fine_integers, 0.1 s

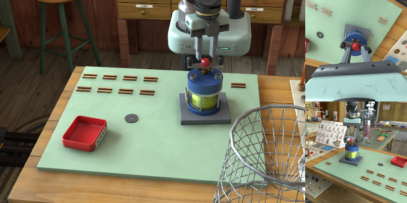R 577 56 207, 0 0 -100, -44 90 0, 31. Base. Camera 1685 81 855, -79 -13 -59, -14 99 -3
57673,5609,20733,-7078,30594,-16,3140,0,0,0

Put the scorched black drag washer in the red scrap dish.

58123,4251,22931,-7478,30510,-13,3199,0,0,0
